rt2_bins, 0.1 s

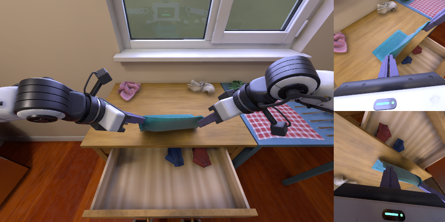R 422 -132 954, 32 34 -88, -49 86 15, 3. L 431 99 964, 49 -42 -76, -60 -80 6, 4. Base. Head 0 45. Camera 151 0 1289, 71 0 -71, 0 -100 0

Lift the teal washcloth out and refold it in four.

0 132 129 128 128 130 128 254 130 129 127 128 132 130 255 128 128 128 128 128
